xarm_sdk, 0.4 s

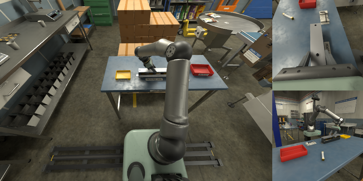R 630 -35 78, 0 -64 -77, -100 0 0, 50. Base. Camera 5 148 633, 58 -1 -81, -2 -100 0
arm.set_servo_cartesian([629.7, -35.1, 77.9, -179.9, -39.8, -90.3])
arm.set_gripper_position(385)
base.move(0.0, 0.0, 0.0)

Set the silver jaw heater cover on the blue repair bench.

arm.set_servo_cartesian([627.5, -34.2, 85.5, -179.8, -39.9, -90.3])
arm.set_gripper_position(304)
